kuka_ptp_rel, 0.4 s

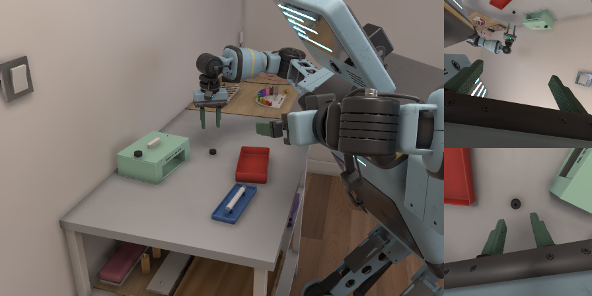R joints 97 103 -57 112 -82 95 -72, 349 -551 118, 0 0 -100, 99 -11 0, 40. L joints 26 127 24 112 17 60 101, 407 172 406, 0 -94 -34, 100 0 -1, 110. Torso joints 309. Base. Camera 730 785 683, -27 -86 -43, -95 30 0

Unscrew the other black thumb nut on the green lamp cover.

R: PTP_REL {A1 0.76, A2 -14.32, A3 7.70, A4 -7.76, A5 -5.01, A6 10.31, A7 20.14}
L: PTP_REL {A1 0.07, A2 -0.04, A3 -0.04, A4 0.03, A5 -0.02, A6 0.01, A7 0.02}
